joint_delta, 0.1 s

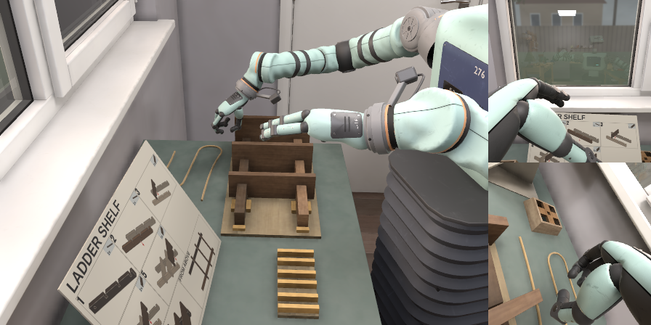R joints 18 60 -12 105 68 -67 29, 508 -372 118, 11 -5 -99, 96 25 9, 10, tips 14 23 91, 14 55 92, 5 36 62. L joints 48 84 -25 122 80 -40 90, 508 193 416, 27 -75 -60, -95 -11 -30, 81, tips 13 10 103, 18 -89 104, 3 -89 105. Torso joints 277. Base. Camera 721 799 764, -19 -83 -53, -98 22 -1

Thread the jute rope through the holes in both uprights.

R554418457450384426671502t500498500i500499500m500500500 L500500500500501501499500 B500500500
